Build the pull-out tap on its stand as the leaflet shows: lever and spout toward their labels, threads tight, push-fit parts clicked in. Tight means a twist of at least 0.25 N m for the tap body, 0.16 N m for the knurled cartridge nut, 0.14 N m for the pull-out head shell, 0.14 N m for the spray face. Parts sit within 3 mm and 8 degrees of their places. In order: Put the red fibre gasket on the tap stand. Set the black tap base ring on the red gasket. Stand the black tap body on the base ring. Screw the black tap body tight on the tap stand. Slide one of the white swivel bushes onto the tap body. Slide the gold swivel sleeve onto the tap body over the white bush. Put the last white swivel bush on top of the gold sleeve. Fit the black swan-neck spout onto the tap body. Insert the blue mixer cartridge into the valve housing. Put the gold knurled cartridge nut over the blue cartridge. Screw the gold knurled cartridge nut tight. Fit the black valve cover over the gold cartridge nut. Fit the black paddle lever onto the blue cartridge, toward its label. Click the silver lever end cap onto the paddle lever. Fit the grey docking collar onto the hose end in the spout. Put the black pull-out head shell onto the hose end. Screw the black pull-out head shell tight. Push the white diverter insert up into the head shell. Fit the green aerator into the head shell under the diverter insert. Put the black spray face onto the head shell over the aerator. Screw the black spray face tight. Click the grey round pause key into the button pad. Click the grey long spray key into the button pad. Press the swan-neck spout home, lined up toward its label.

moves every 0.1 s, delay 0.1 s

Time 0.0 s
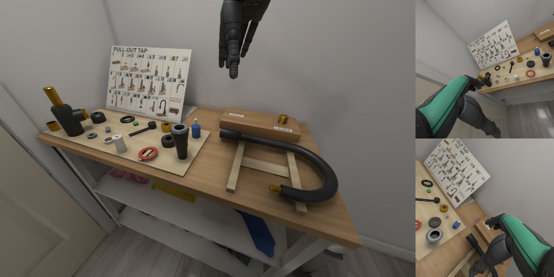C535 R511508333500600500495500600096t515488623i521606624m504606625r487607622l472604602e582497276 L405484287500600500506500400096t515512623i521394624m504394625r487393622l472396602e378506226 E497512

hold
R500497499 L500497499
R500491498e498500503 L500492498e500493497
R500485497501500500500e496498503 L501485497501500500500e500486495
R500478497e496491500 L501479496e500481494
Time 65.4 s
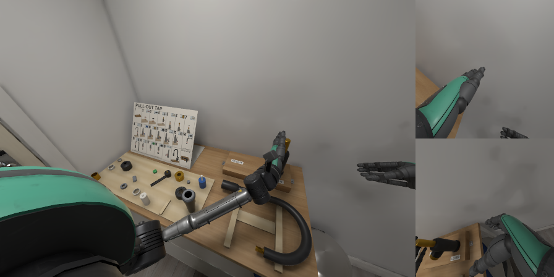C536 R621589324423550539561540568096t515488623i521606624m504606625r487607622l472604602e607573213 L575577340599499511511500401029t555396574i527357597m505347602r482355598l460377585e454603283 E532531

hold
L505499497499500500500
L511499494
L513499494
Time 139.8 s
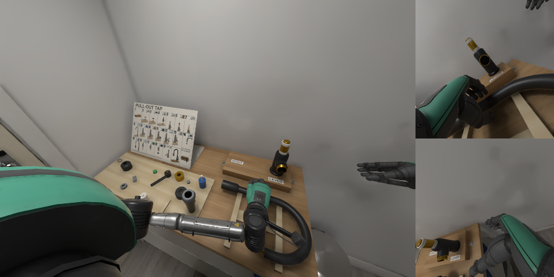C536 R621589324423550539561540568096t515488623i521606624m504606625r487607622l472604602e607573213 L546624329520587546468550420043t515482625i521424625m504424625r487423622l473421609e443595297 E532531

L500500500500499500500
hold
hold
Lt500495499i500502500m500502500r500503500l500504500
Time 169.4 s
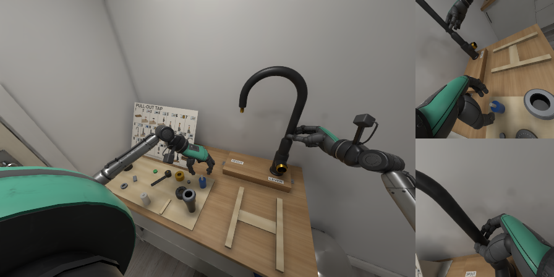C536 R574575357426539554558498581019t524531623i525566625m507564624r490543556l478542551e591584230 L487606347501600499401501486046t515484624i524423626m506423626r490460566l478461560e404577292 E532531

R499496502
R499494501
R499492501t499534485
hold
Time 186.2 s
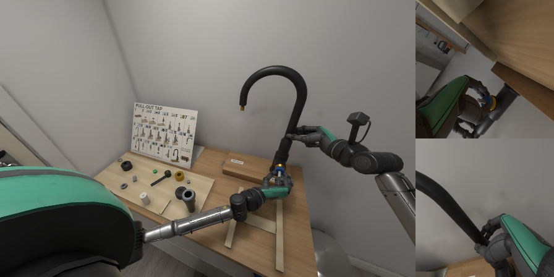C536 R574574356432541562567499574019t523531623i524565625m505563625r490543556l478542551e588586229 L562607342543486589411476539017t517462621i524433626m508427627r490457556l478458551e440601284 E532531

L504500503
L505500503i497521492m497526489
R498500501 L506499503501501500500t503473487i497519493m498524490
L505499503i498517494m499522490
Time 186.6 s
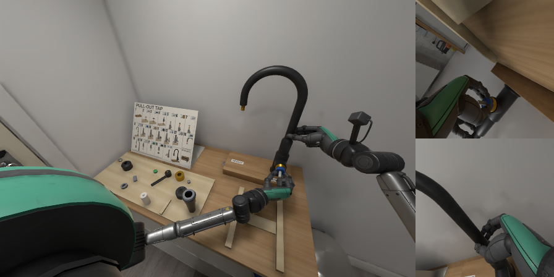C536 R574574356432541561566499575019t523531623i524565625m505563625r490543556l478542551e589586229 L564607341541486590411476537016t516465622i524437625m506431627r490457556l478458551e441602283 E532531

hold
hold
L501499502500501500500t501484495i498507498m500511496
L499499500500500500500t499500500i499499500m499500500
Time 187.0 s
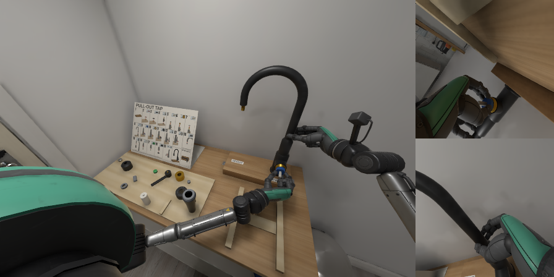C536 R574574356432541561566499575019t523531623i524565625m505564625r490543556l478542551e589586229 L564607341541486590410476537016t516466622i525438625m506432627r490457556l478458551e442602282 E532531

L499499499t500501500i499499500m499499500
L498499497t500502500i500498500m500498500
L493499490499500501500t500502500i500498500m500498500
L487499481497499500500t500503500i500498500m500498500
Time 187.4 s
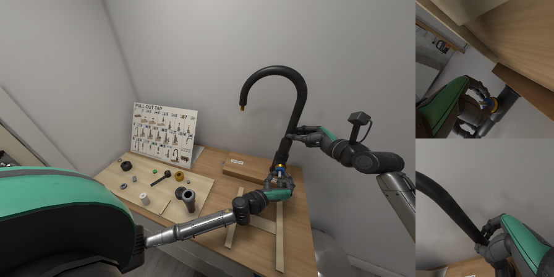C536 R574574356432541561566499575019t523531623i524565625m505563625r490543556l478542551e588586229 L563607340541486590410475537020t516468622i524435626m506429627r490457556l478458551e441603281 E532531

L477500478493495500500t499510501i500491500m500494499r500501502l500501503
L467501483487490499500t499513502i500488500m500493498r500502506
L457502494480485498500t499511502r500501505l501502506
R499500501 L450503507475481496500t500507501m500498499
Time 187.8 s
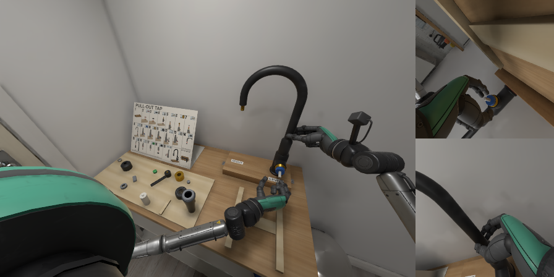C536 R574574356432541561566499575019t523531623i524565625m506563625r490543556l478542551e588586229 L552608333532499595407481531040t515479624i524425626m506423626r490459560l478459554e433602277 E532531

L446505518471478494500r500500502l500500503
L444506526469477491500r500500502l500500502
L444507530468478490500t500501500m500501500l500500502
L443507533468480490500r500500502
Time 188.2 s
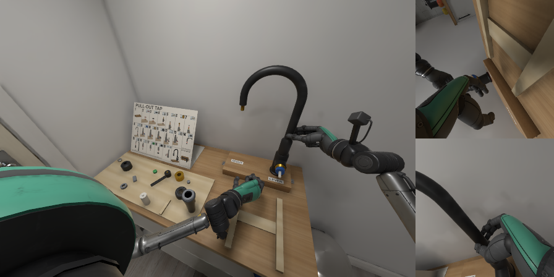C536 R574574356432541561566499575019t523531623i524565625m506563625r490543556l478542551e588586229 L528611340506537593400499507046t515483624i524422626m506422625r490459563l479460558e423600272 E532531

L442506532467481491500
L440504530467482491500
L439501527467482492500r500501501l500501501
L438499524467483493500
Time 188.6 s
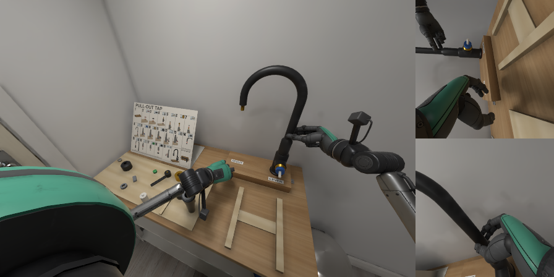C536 R574574356432541561566499575019t523531623i524565625m506563625r490543556l478542551e588586229 L503615351493575565403509479046t515484624i524422626m506423625r490459565l479460559e411592276 E532531

L438498519469483493500e475474505
L438497516471484493500e481481498
L443496512475485492500
L449496510479486492500
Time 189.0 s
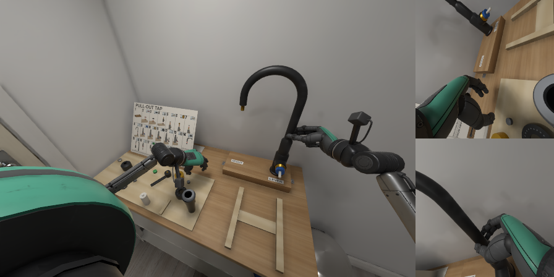C536 R574574356432541561566499575019t523531623i524565625m506563625r490543556l478542551e589586229 L475615357493597522412504452046t515484624i524422626m506423625r490460566l478461560e399580277 E532531

L456500507483488493500
Rt504536482i497481493 L464505505486491494500
L476512503491494496500
L487515502496497498500
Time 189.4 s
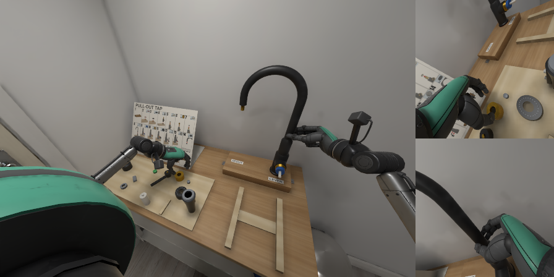C536 R574574356432541561566499575019t523531623i523565625m505564625r490543556l478542551e589586229 L461615359500600502420501441046t515484624i524422626m506423625r490460566l478461560e397579275 E532531

L495511501
hold
hold
hold
L500505501499500500500t500506500i499495500m500494500
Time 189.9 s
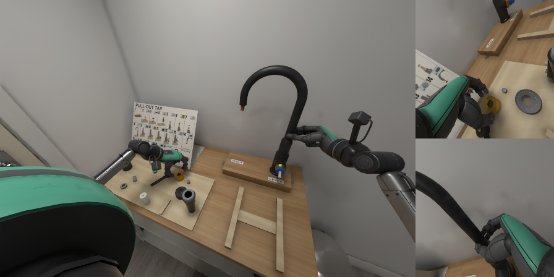C536 R574574356432541561566499575019t522531623i522565625m505564625r490543556l478542551e589586229 L459619359501600500421501439046t515484624i524422626m506423625r490460566l478461560e398580273 E532531

L500509501
L500512501i500496500
L500513500500499500500
L500512500
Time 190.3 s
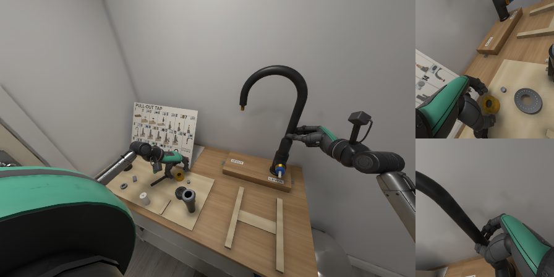C536 R574574356432541561566499575019t522531623i522565625m505564625r490543556l478542551e589586229 L459623359501600499421501439057t515489624i524418626m506417625r490460566l478461560e398581273 E532531

L500509500
L500505500
hold
hold
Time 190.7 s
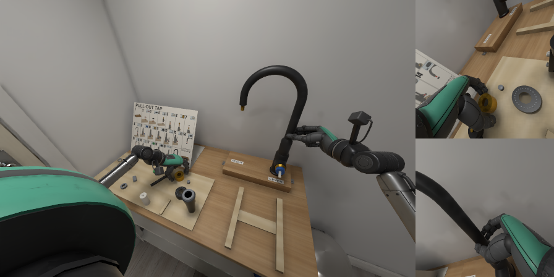C536 R574574356432541561566499575019t522531623i522565625m505564625r490543556l478542551e589586229 L460626359501600499421501439057t515489624i524417626m506417625r490460566l478461560e399581273 E532531

Lt500496500i500502500m500503500
Lt500493500i500505500m500505500
Lm500505500
Lt500496500i500505500m500505500
Lt500496500i500506500m500505500
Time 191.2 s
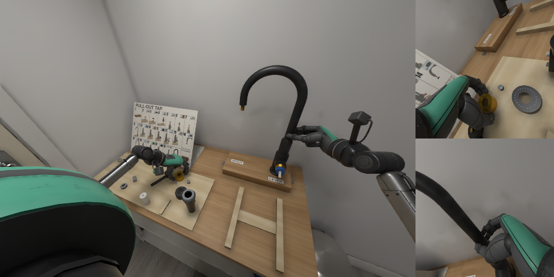C536 R574574356432541561566499575019t522531623i522565625m505564625r490543556l478542551e589586229 L460626359501600499421501439045t515483624i524423626m506423625r490460566l478461560e399581273 E532531

Li500506500m500505500
Lt500497500i500506500m500505500
Lt500501500i500501500m500505500
Lt500498500i499503500m500501500
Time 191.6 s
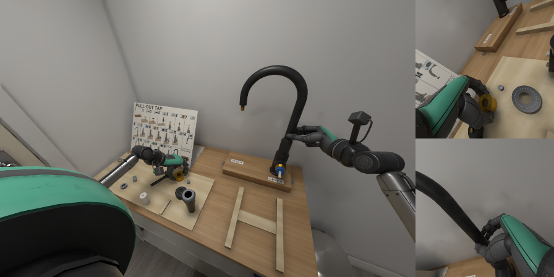C536 R574574356432541561566499575019t522531623i522565625m505564625r490543556l478542551e589586229 L460626359501600499421501439038t515481624i524428626m506428626r490460566l478461560e399581273 E532531

Lt501489498i499506498m500503498r500500499l501499498
Lt501481496i499509497m500506497r500500497
Li499508498m500507498l501500497
Lt501482496i499509498m500508498r500500497l501500497
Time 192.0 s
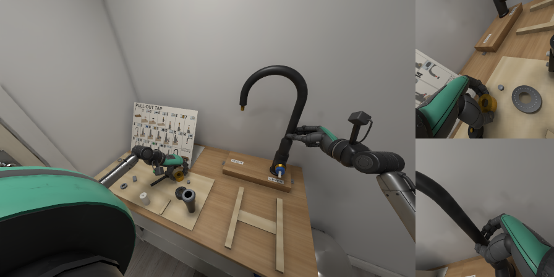C536 R574574356432541561566499575019t522531623i522565625m505564625r490543556l478542551e589586229 L460626359501600499421501439036t515480624i524429625m506429625r490460564l479461558e399581273 E532531

Li499510498r500500497
Lr500500497l500500498
Lt501482496r500500497l500500498
Lt501481496l500500498
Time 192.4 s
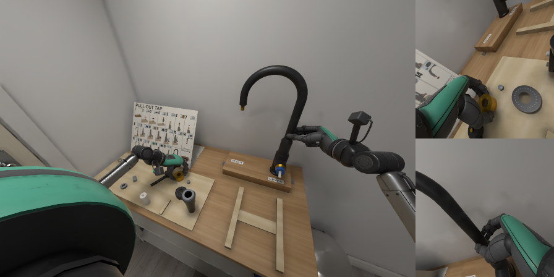C536 R574574356432541561566499575019t522531623i522565625m505564625r490543556l478542551e589586229 L460626359501600499421501439035t515479624i524429625m506429625r491460560l479461555e399581273 E532531

L500498500r500499497l500499498
L500497500t502480496i498511498m500509498l500499498
L500494500
L501491500m500509497r499499499l500499499
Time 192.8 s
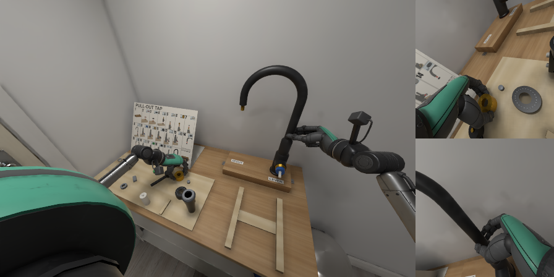C536 R574574356432541561566499575019t522531623i522565625m505564625r490543556l478542551e589586229 L460625359501600499421501439035t515479624i524429625m506429625r491459557l479460552e399581273 E532531

L503484499501501501500
L508478498503503502500
L520478493509507504500r500498499l500499499
L533482488514511506500
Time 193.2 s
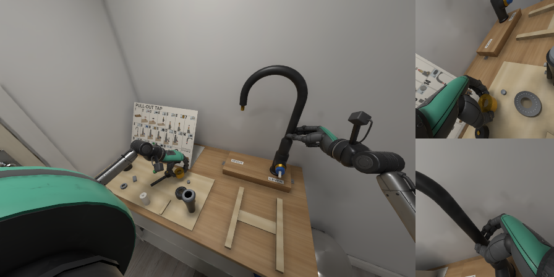C536 R574574356432541561566499575019t522531623i522565625m505564625r490543556l478542551e589586229 L462618358499600503419501441035t515479624i524429625m506429625r490458556l478459552e398580274 E532531

L545489483519515508500
L553492481523519509500
L558494478526521510500
L560495477528522510500e514511510
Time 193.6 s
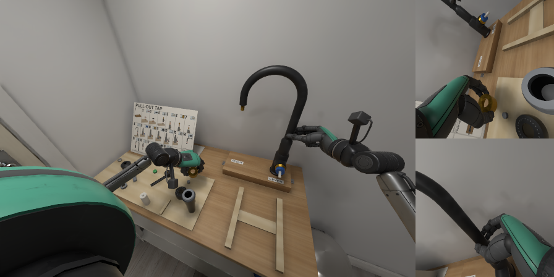C536 R574574356432541561566499575019t522531623i522565625m505564625r490543556l478542551e589586229 L484613351490592538406504466035t516479624i524429625m506429625r490457556l478458551e399580277 E532531

L561496476528522510500
L562496476528522510500
L561496477528522511500
L561496478528522511500
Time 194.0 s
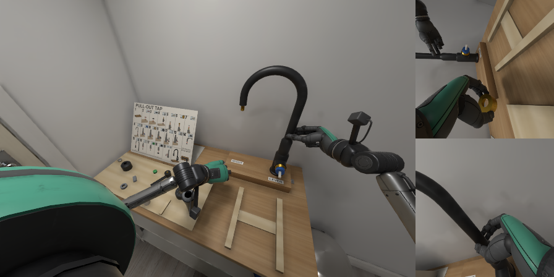C536 R574574356432541561566499575019t522531623i522565625m505564625r490543556l478542551e588586229 L509611343495568573400496497035t516479624i524429625m506429625r490457556l478458551e409588282 E532531

L560497478528522511500
L560498479528522511500
L559498479528522511500
L556499481527521510500
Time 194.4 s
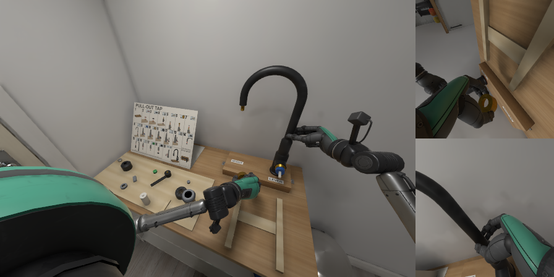C536 R574574356432541561566499575019t522531623i522565625m505564625r490543556l478542551e588586229 L532608336509538592404478519035t516479624i524429625m506429625r490457556l478458551e421594285 E532531

L551499483525520510500
L546499488522518509500
L539499497517514507500t500480495
Rt503536482i498482494 L531499507512510505500
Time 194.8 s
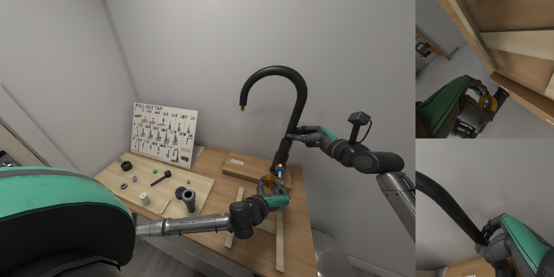C536 R574574356432541561566499575019t522531623i522565625m505564625r490543556l478542551e588586229 L553606330531508595415457531035t516479624i524429626m506429625r490457556l478458551e434598289 E532531

L522500514507506503500
L513500516
L506501511500501501500
hold
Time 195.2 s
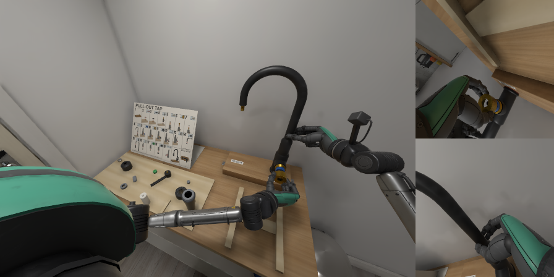C536 R574574356432541561566499575019t522531623i522566625m505564625r490543556l478542551e588586229 L562605335537501593419451533035t515479624i524429626m506429625r490457556l478458551e442596295 E532531

L500500501500501500500
hold
hold
L501500502499499500500
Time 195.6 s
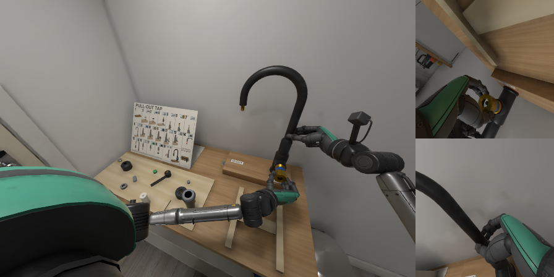C536 R574574356432541561566499575019t522531623i522566625m505564625r490543556l478542551e588586229 L562606335538500592420451534035t515479624i524429626m506429625r490457556l478458551e442596295 E532531

L502501503498499501500
L502501503498499501500
L501501503
L501500503
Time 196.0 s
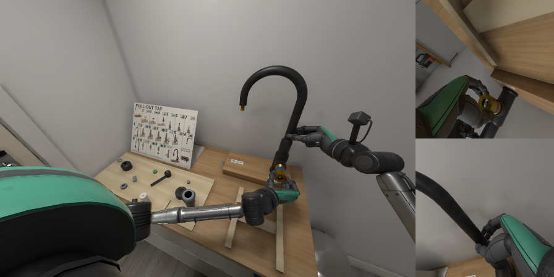C536 R574574356432540561566499575019t522531623i522566625m505564625r490543556l478542551e588586229 L563606337537503593420451534035t515479624i524429626m506429625r490457556l478458551e443596296 E532531

L501500504499500500500
L502500505
L502500506
L503499507
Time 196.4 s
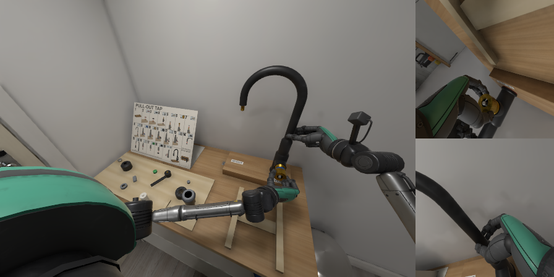C536 R574574356432541561566499575019t522531623i522566625m505564625r490543556l478542551e588586229 L564606338537504593420451534035t515479624i524429626m506429625r490457556l478458551e444596297 E532531

L503499508
L503500508
L503500506
L502500505
